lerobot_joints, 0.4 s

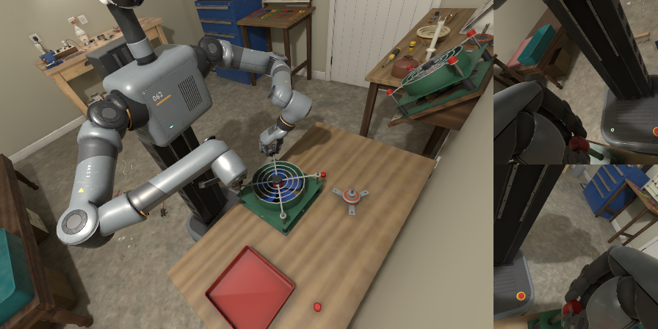R joints 45 60 -55 128 103 -75 -63, 360 -70 117, 0 0 -100, -67 74 0, 10, tips 17 34 123, 25 62 125, 6 59 124, -13 40 62. L joints 34 55 -40 122 101 -94 -78, 385 125 113, 1 1 -100, 79 61 2, 9, tips 16 -32 123, 25 -60 124, 6 -55 123, -13 -40 63. Torso joints 656. Base. Camera 773 -376 731, -51 47 -72, 80 57 -20
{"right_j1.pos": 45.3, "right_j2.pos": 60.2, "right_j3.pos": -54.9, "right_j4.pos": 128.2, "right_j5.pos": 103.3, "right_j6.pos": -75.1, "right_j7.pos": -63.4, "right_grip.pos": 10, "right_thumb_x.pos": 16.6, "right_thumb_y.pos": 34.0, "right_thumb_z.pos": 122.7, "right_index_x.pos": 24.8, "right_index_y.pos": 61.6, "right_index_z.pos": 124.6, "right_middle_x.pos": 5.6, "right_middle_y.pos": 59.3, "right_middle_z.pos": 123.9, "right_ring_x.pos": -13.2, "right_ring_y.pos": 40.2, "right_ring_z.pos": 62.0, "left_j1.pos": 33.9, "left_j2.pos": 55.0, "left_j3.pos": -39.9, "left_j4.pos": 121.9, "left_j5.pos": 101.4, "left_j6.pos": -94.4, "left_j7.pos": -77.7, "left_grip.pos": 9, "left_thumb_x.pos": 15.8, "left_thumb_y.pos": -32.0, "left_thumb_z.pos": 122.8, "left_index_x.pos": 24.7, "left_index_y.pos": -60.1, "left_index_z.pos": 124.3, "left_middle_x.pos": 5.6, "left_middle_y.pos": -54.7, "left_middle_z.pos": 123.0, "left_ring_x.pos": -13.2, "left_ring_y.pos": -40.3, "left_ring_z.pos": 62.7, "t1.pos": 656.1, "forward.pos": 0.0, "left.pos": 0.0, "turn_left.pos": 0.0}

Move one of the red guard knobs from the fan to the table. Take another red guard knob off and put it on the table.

{"right_j1.pos": 45.6, "right_j2.pos": 60.6, "right_j3.pos": -54.2, "right_j4.pos": 128.6, "right_j5.pos": 104.1, "right_j6.pos": -75.5, "right_j7.pos": -63.1, "right_grip.pos": 0, "right_thumb_x.pos": 20.9, "right_thumb_y.pos": 62.4, "right_thumb_z.pos": 109.9, "right_index_x.pos": 23.8, "right_index_y.pos": 45.5, "right_index_z.pos": 118.6, "right_middle_x.pos": 5.6, "right_middle_y.pos": 47.2, "right_middle_z.pos": 117.7, "right_ring_x.pos": -13.2, "right_ring_y.pos": 40.7, "right_ring_z.pos": 58.1, "left_j1.pos": 33.8, "left_j2.pos": 55.1, "left_j3.pos": -40.0, "left_j4.pos": 122.1, "left_j5.pos": 101.3, "left_j6.pos": -94.3, "left_j7.pos": -77.6, "left_grip.pos": 11, "left_thumb_x.pos": 15.7, "left_thumb_y.pos": -30.7, "left_thumb_z.pos": 123.0, "left_index_x.pos": 24.7, "left_index_y.pos": -61.7, "left_index_z.pos": 124.5, "left_middle_x.pos": 5.6, "left_middle_y.pos": -56.5, "left_middle_z.pos": 123.6, "left_ring_x.pos": -13.2, "left_ring_y.pos": -40.3, "left_ring_z.pos": 63.2, "t1.pos": 656.5, "forward.pos": 0.0, "left.pos": 0.0, "turn_left.pos": 0.0}
